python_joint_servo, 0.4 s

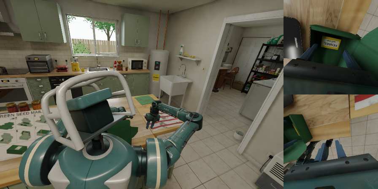R joints 107 50 -111 92 -67 79 17, 481 -242 135, -9 19 -98, 34 -92 -21, 30. L joints 97 7 -106 82 -79 76 3, 460 -24 73, -3 -1 -100, -93 -36 3, 85. Torso joints 455. Base. Camera -278 -128 770, 91 -4 -42, -2 -100 6
right.servo_j([1.874, 0.871, -1.943, 1.607, -1.175, 1.379, 0.291])
right.gripper.move(0.030)
left.servo_j([1.690, 0.130, -1.858, 1.425, -1.375, 1.320, 0.046])
left.gripper.move(0.085)
torso.move(0.455)
base.move(0.000, 0.000, 0.000)

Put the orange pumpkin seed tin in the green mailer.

left.servo_j([1.813, 0.442, -1.843, 1.735, -1.344, 1.377, -0.105])
left.gripper.move(0.098)
